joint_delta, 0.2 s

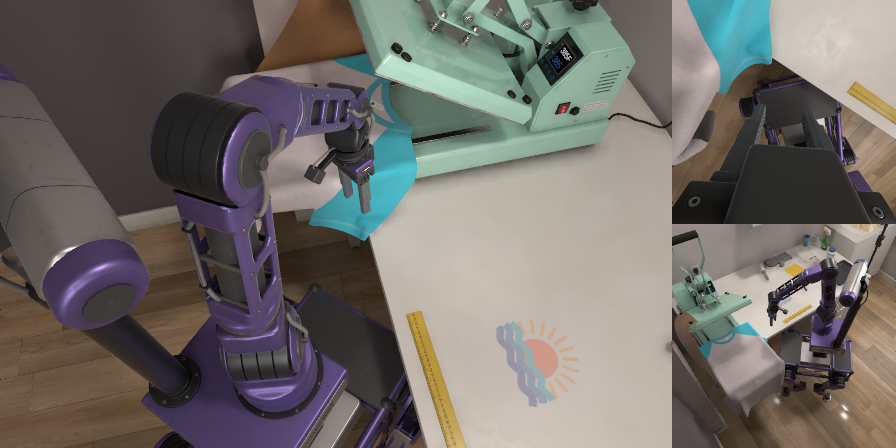R joints -38 5 -27 128 -2 48 30, 362 56 211, 1 -7 -100, -31 -95 6, 42. Torso joints 68. Camera -109 -265 1033, 42 33 -85, 55 -83 -6

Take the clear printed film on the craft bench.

R574514461498561493411500
